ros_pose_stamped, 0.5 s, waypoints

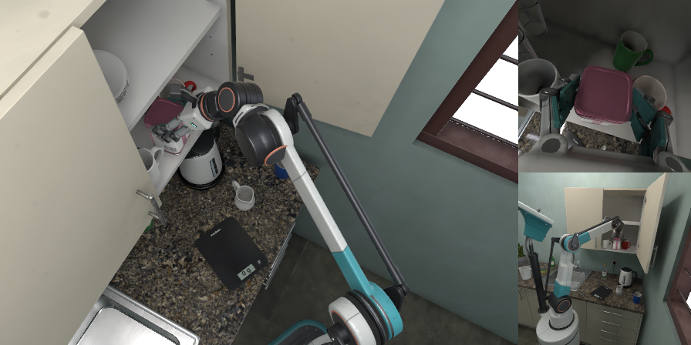R 759 43 581, 62 40 -68, 54 -84 -1, 86. Camera 192 231 1465, 33 -28 -90, -59 -80 4
pose: {position: {x: 0.7592, y: 0.0425, z: 0.5814}, orientation: {x: -0.879, y: -0.258, z: -0.385, w: 0.116}}
gripper: {position: 0.0860}

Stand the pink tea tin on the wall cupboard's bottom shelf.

pose: {position: {x: 0.7602, y: 0.0429, z: 0.5776}, orientation: {x: -0.881, y: -0.253, z: -0.384, w: 0.113}}
gripper: {position: 0.0989}
